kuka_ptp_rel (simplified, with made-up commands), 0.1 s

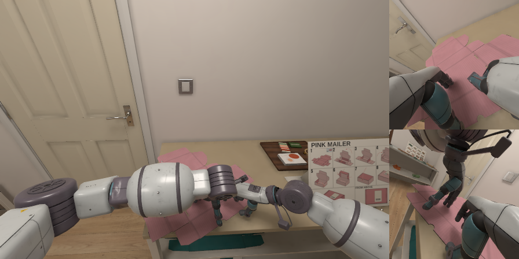R joints 28 61 -24 121 72 -36 -16, 579 -225 840, 18 27 -95, 66 69 31, 39, tips 23 17 145, 22 99 146, 8 54 93. L joints 90 17 -89 110 43 -104 114, 576 -115 846, -18 -7 -98, -89 -41 19, 119, tips 21 14 152, 30 -130 153, 6 -130 154. Torso joints 471. Base. Camera 210 -12 1455, 85 -11 -52, -13 -99 0

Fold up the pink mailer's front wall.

R: GRIP(39.6)
L: PTP_REL {A1 -0.04, A2 0.01, A3 -0.30, A4 0.13, A5 -0.61, A6 0.24, A7 0.07}
